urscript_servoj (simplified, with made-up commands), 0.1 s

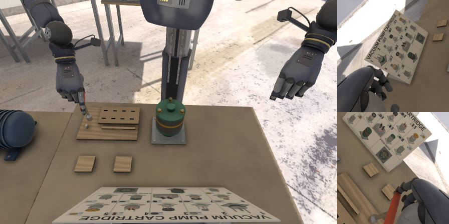R joints 96 64 -123 118 51 -33 43, 483 -227 1011, 0 -1 -100, 85 53 0, 60, tips 15 -5 125, 15 96 125, 6 45 63, -10 42 56, -22 42 51. L joints 39 102 -44 125 93 -44 3, 418 370 1150, 1 0 -100, -91 42 -1, 15, tips 17 -26 106, 17 -68 108, 7 -44 74, -10 -40 66, -21 -39 59. Torso joints 839. Base. Camera 865 143 1490, -65 -11 -75, -23 97 6
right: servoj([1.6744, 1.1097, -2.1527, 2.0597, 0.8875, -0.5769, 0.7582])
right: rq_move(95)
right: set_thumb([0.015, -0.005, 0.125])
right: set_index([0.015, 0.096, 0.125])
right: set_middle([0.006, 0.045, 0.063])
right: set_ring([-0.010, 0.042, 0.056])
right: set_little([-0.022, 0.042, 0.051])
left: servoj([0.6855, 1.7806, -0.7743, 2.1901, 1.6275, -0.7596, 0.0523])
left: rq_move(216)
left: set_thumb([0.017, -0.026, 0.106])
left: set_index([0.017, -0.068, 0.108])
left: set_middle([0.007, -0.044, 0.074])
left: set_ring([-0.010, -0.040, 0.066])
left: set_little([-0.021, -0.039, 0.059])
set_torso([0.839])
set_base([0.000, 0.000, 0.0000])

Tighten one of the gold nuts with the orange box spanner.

right: servoj([1.7187, 1.0668, -2.1592, 2.0490, 1.1268, -0.5210, 0.4332])
right: rq_move(136)
right: set_thumb([0.016, 0.007, 0.126])
right: set_index([0.015, 0.085, 0.127])
right: set_ring([-0.011, 0.042, 0.057])
right: set_little([-0.021, 0.041, 0.052])
left: servoj([0.6868, 1.7817, -0.7740, 2.1903, 1.6301, -0.7603, 0.0509])
left: rq_move(215)
left: set_thumb([0.017, -0.026, 0.107])
set_base([0.000, 0.000, -0.0001])
